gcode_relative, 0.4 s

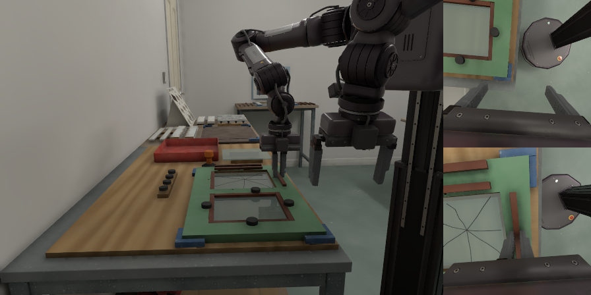R 301 -204 45, 0 0 -100, -90 43 0, 10. L 390 115 143, -9 -18 -98, -90 43 0, 110. Camera 833 484 330, -43 -87 -23, -89 45 -2

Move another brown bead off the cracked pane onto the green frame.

T1 G91 G1 X-0.1 Y-0.1 Z-1.0 A0.0 B0.0 C0.0 S19.7
